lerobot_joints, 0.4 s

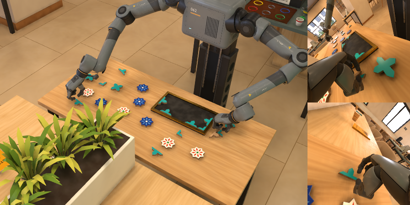R joints 35 61 -62 69 39 -33 59, 650 -464 27, 1 -1 -100, 95 -31 1, 6, tips 17 30 108, 25 62 109, 6 44 75, -13 40 66. L joints -2 78 -32 116 102 -50 -75, 363 295 26, 1 0 -100, -4 100 0, 5, tips 17 -31 108, 25 -61 109, 6 -44 75, -13 -40 67. Torso joints 737. Base. Camera 1612 747 1364, -60 -43 -67, -60 80 3
{"right_j1.pos": 35.1, "right_j2.pos": 60.6, "right_j3.pos": -61.7, "right_j4.pos": 69.0, "right_j5.pos": 39.2, "right_j6.pos": -32.6, "right_j7.pos": 59.5, "right_grip.pos": 6, "right_thumb_x.pos": 17.4, "right_thumb_y.pos": 30.1, "right_thumb_z.pos": 107.7, "right_index_x.pos": 25.3, "right_index_y.pos": 62.0, "right_index_z.pos": 108.6, "right_middle_x.pos": 5.6, "right_middle_y.pos": 43.6, "right_middle_z.pos": 74.9, "right_ring_x.pos": -13.1, "right_ring_y.pos": 40.1, "right_ring_z.pos": 66.3, "left_j1.pos": -1.6, "left_j2.pos": 77.8, "left_j3.pos": -31.8, "left_j4.pos": 115.6, "left_j5.pos": 101.6, "left_j6.pos": -49.6, "left_j7.pos": -75.2, "left_grip.pos": 5, "left_thumb_x.pos": 17.1, "left_thumb_y.pos": -31.5, "left_thumb_z.pos": 107.7, "left_index_x.pos": 25.2, "left_index_y.pos": -61.1, "left_index_z.pos": 108.8, "left_middle_x.pos": 5.6, "left_middle_y.pos": -44.1, "left_middle_z.pos": 74.7, "left_ring_x.pos": -13.1, "left_ring_y.pos": -40.2, "left_ring_z.pos": 66.9, "t1.pos": 736.8, "forward.pos": 0.0, "left.pos": 0.0, "turn_left.pos": 0.0}

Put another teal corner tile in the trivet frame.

{"right_j1.pos": 36.1, "right_j2.pos": 58.9, "right_j3.pos": -63.9, "right_j4.pos": 66.0, "right_j5.pos": 39.2, "right_j6.pos": -30.7, "right_j7.pos": 60.1, "right_grip.pos": 7, "right_thumb_x.pos": 17.5, "right_thumb_y.pos": 30.0, "right_thumb_z.pos": 107.7, "right_index_x.pos": 25.4, "right_index_y.pos": 61.9, "right_index_z.pos": 108.5, "right_middle_x.pos": 5.6, "right_middle_y.pos": 43.5, "right_middle_z.pos": 74.2, "right_ring_x.pos": -13.3, "right_ring_y.pos": 40.4, "right_ring_z.pos": 65.9, "left_j1.pos": -1.6, "left_j2.pos": 77.6, "left_j3.pos": -32.0, "left_j4.pos": 115.5, "left_j5.pos": 101.5, "left_j6.pos": -49.6, "left_j7.pos": -75.2, "left_grip.pos": 5, "left_thumb_x.pos": 17.1, "left_thumb_y.pos": -31.3, "left_thumb_z.pos": 107.7, "left_index_x.pos": 25.4, "left_index_y.pos": -61.9, "left_index_z.pos": 109.2, "left_middle_x.pos": 5.6, "left_middle_y.pos": -43.2, "left_middle_z.pos": 74.1, "left_ring_x.pos": -13.4, "left_ring_y.pos": -40.6, "left_ring_z.pos": 66.8, "t1.pos": 737.9, "forward.pos": 0.0, "left.pos": 0.0, "turn_left.pos": 0.0}
